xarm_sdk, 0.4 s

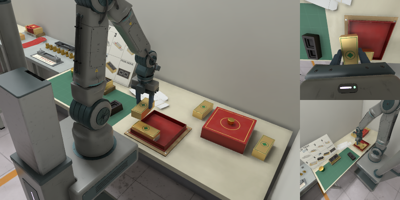R 344 -13 118, 0 1 -100, 14 -99 -1, 51. Base. Camera -400 -596 777, 67 49 -56, 61 -79 3
arm.set_servo_cartesian([344.1, -13.1, 118.0, -179.6, -0.2, 8.2])
arm.set_gripper_position(393)
base.move(0.0, 0.0, 0.0)

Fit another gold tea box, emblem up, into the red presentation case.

arm.set_servo_cartesian([335.9, -131.1, 115.2, -179.9, -0.1, 1.3])
arm.set_gripper_position(361)
base.move(0.1, 0.0, 0.0)
